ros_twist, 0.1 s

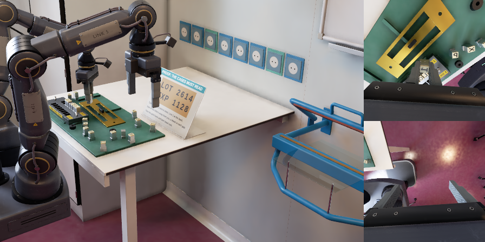R 294 -421 338, 0 0 -100, 0 -100 0, 110. L 431 210 105, 0 0 -100, -77 -64 0, 17. Base. Camera -364 -1476 818, 55 73 -41, 80 -60 1

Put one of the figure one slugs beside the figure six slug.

right_twist: {linear: {x: 0.000, y: 0.000, z: 0.000}, angular: {x: 0.00, y: 0.00, z: 0.00}}
right_gripper: {position: 0.110}
left_twist: {linear: {x: -0.058, y: 0.243, z: 0.004}, angular: {x: -0.02, y: -0.02, z: -1.05}}
left_gripper: {position: 0.010}
cmd_vel: {linear: {x: 0.000, y: 0.000}, angular: {z: 0.00}}
